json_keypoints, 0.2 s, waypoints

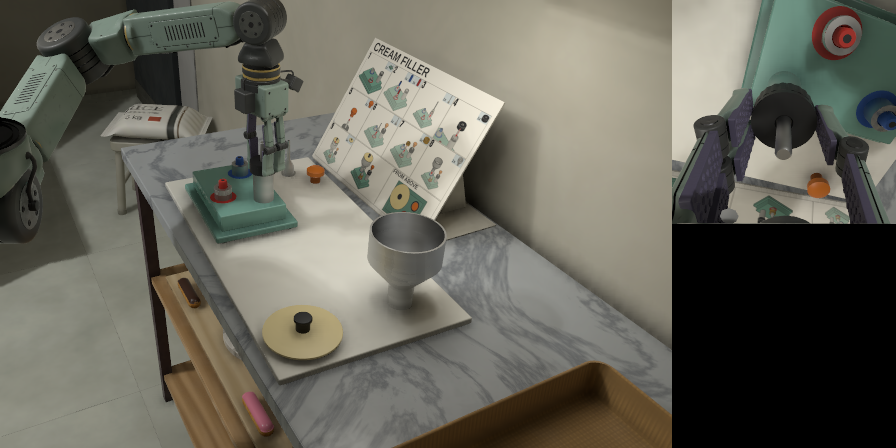R 669 -30 146, 0 0 -100, -7 100 0, 47. Camera 79 -909 664, 56 64 -53, 77 -64 5
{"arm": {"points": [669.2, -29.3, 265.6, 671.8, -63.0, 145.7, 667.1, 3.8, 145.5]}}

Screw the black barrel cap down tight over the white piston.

{"arm": {"points": [669.3, -29.2, 265.7, 655.8, -57.6, 145.8, 683.2, -1.7, 145.6]}}
